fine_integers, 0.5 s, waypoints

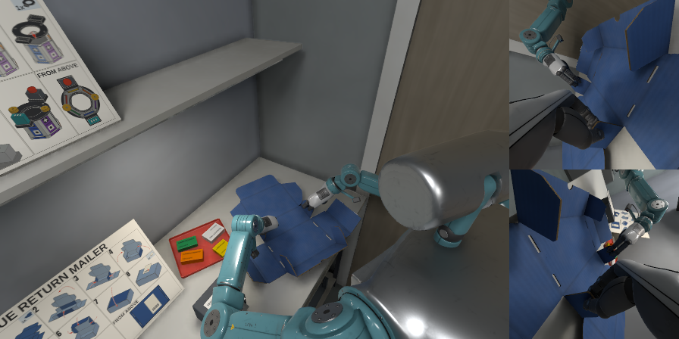R 569 -125 64, 50 -1 -87, 1 100 0, 0, tips 15 37 124, 22 49 125, 5 50 125. L 569 95 63, 49 0 -87, 1 100 0, 0, tips 14 -39 124, 19 -51 125, 4 -52 125. Base. Camera -23 421 881, 70 -37 -61, -51 -86 -6
56851,-12535,6444,175,26221,-58,0,1516,3748,12439,2176,4908,12527,501,5015,12514,56942,9549,6310,81,26315,-48,0,1436,-3881,12372,1932,-5063,12527,375,-5157,12450,0,0,0

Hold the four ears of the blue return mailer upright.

53949,-12575,5241,83,23265,-83,0,1977,6542,11138,1873,3097,11622,501,4187,12057,53985,9616,5217,78,23195,5,0,1847,-6317,11252,1962,-3212,11648,452,-4398,12040,-9,-15,1
